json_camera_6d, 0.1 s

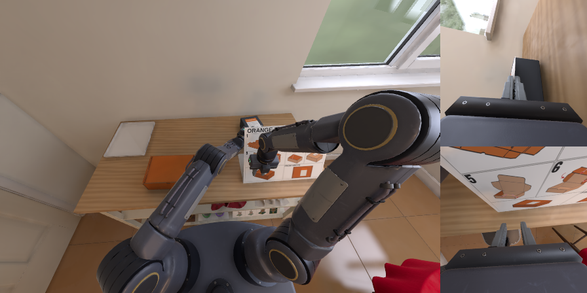R 177 122 679, 0 63 78, 100 -4 3, 30. L 202 -110 914, 60 -55 58, 3 74 67, 3. Base. Head -7 51. Camera 729, 0 -63 -78
{"right": {"position": [0.177, 0.122, 0.679], "rotation": [-0.045, -0.777, 0.628, 0.999, -0.036, 0.028], "gripper": 0.030}, "left": {"position": [0.202, -0.110, 0.914], "rotation": [0.800, 0.387, -0.458, 0.029, 0.738, 0.674], "gripper": 0.003}, "base": [0.000, 0.000, 0.000], "head": [-0.113, 0.889]}

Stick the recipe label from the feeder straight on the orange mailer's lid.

{"right": {"position": [0.177, 0.123, 0.678], "rotation": [-0.045, -0.778, 0.627, 0.999, -0.036, 0.028], "gripper": 0.030}, "left": {"position": [0.188, -0.125, 0.878], "rotation": [0.798, 0.392, -0.458, 0.037, 0.727, 0.685], "gripper": 0.000}, "base": [0.000, 0.000, 0.000], "head": [-0.113, 0.889]}
